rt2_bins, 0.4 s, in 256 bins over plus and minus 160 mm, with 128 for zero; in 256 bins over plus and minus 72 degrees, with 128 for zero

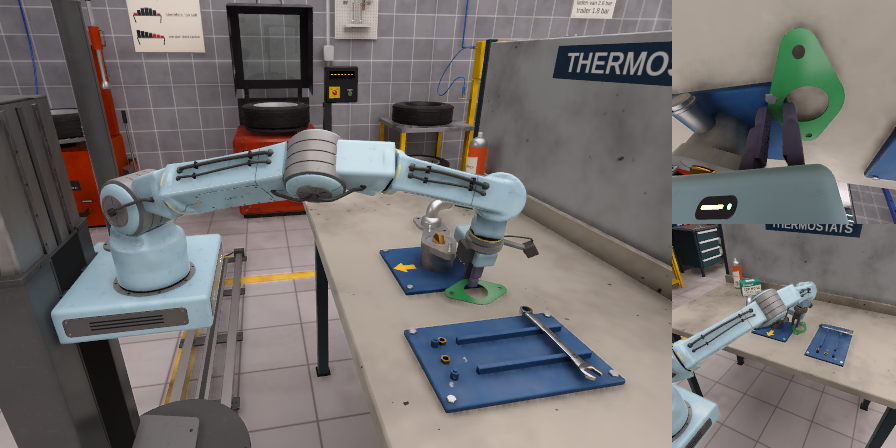R 716 -186 23, 0 19 -98, -2 -98 -19, 15. Base. Camera 312 -816 440, 17 90 -39, 98 -19 0

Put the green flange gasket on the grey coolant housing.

0 127 129 164 128 127 131 220 128 128 128
